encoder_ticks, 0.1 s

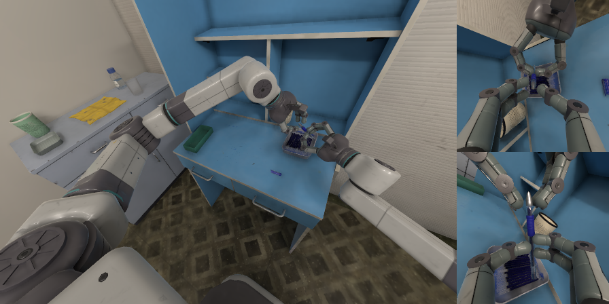R joints 63 29 -72 95 -2 -6 107, 715 88 121, 57 82 -10, 68 -40 61, 1, tips 0 -11 129, 12 8 130, -12 8 130. L joints 88 49 -62 99 -104 67 -152, 684 119 173, 47 -41 -78, -80 18 -58, 12, tips 0 15 146, 12 -14 147, -12 -14 147. Torso joints 135. Camera 224 49 536, 50 45 -74, 52 -84 -15
2767,2377,1232,3124,2031,1978,3266,1,0,-11,129,12,8,130,-12,8,130,3048,2605,1344,3173,869,2808,318,12,0,15,146,12,-14,147,-12,-14,147,135

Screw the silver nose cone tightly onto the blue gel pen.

2769,2378,1232,3126,2031,1977,3267,0,0,4,119,12,-6,121,-12,-6,121,3034,2604,1360,3178,866,2813,613,13,0,16,146,12,-14,147,-12,-14,147,134
